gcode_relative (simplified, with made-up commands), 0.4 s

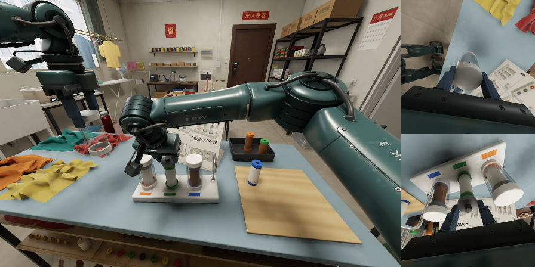R 475 67 159, 47 -9 -88, 20 98 0, 44. L 494 269 298, 0 0 -100, 100 -4 0, 55. Base. Head -5 28. Camera 120 -8 432, 88 -8 -46, -9 -100 0

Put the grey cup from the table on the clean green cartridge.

T1 G91 G1 X4.1 Y-1.3 Z-1.3 A-0.1 B-0.4 C-0.1 S33.7
T2 G91 G1 X0.0 Y0.0 Z0.0 A0.0 B0.0 C0.0 S44.8
